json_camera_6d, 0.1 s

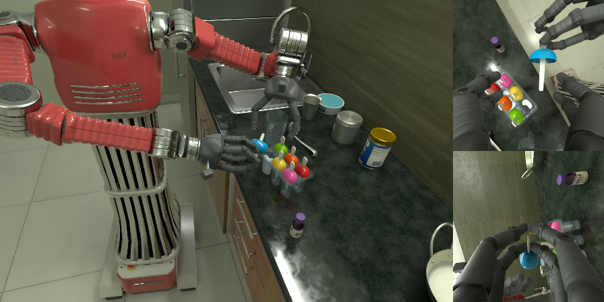R 72 18 759, 97 15 17, -23 69 68, 0, tips 18 -7 146, 18 6 146, -18 8 146, -18 -8 147. L 132 -59 819, -18 96 24, -96 -22 17, 89, tips 18 52 147, 18 -52 147, -18 -52 147, -18 52 147. Camera 1591, 3 -76 -65
{"right": {"position": [0.072, 0.018, 0.759], "rotation": [0.010, 0.705, -0.709, -0.227, 0.692, 0.685], "gripper": 0.000, "thumb": [0.018, -0.007, 0.146], "index": [0.018, 0.006, 0.146], "middle": [-0.018, 0.008, 0.146], "ring": [-0.018, -0.008, 0.147]}, "left": {"position": [0.132, -0.059, 0.819], "rotation": [-0.215, 0.197, -0.957, -0.961, -0.219, 0.171], "gripper": 0.089, "thumb": [0.018, 0.052, 0.147], "index": [0.018, -0.052, 0.147], "middle": [-0.018, -0.052, 0.147], "ring": [-0.018, 0.052, 0.147]}}

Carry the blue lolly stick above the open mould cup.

{"right": {"position": [0.053, 0.012, 0.757], "rotation": [0.029, 0.669, -0.743, -0.231, 0.728, 0.646], "gripper": 0.000, "thumb": [0.018, -0.006, 0.145], "index": [0.018, 0.003, 0.145], "middle": [-0.018, 0.003, 0.145], "ring": [-0.018, -0.004, 0.145]}, "left": {"position": [0.141, -0.065, 0.822], "rotation": [-0.155, 0.238, -0.959, -0.977, -0.181, 0.113], "gripper": 0.108, "thumb": [0.018, 0.063, 0.147], "index": [0.018, -0.063, 0.147], "middle": [-0.018, -0.063, 0.147], "ring": [-0.018, 0.063, 0.147]}}
